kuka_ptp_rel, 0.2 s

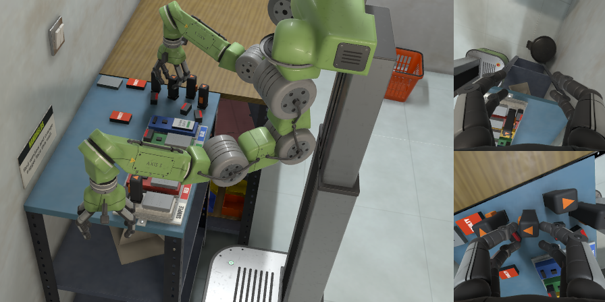R joints 21 -23 75 56 128 138 -54, 447 -337 81, 0 0 -100, -94 34 0, 33, tips 19 -25 146, 18 24 146, -18 24 146, -18 -24 146. L joints 30 -15 82 50 71 -160 -124, 441 406 164, 0 0 -100, 96 27 0, 76, tips 18 46 146, 18 -46 147, -18 -46 147, -18 46 147. Torso joints 767. Base. Camera 127 1242 1226, 5 -74 -67, -99 -14 9

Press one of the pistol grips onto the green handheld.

R: PTP_REL {A1 0.02, A2 0.03, A3 -0.10, A4 0.01, A5 0.08, A6 -0.10, A7 0.05}
R: GRIP(37.2)
L: GRIP(76.8)
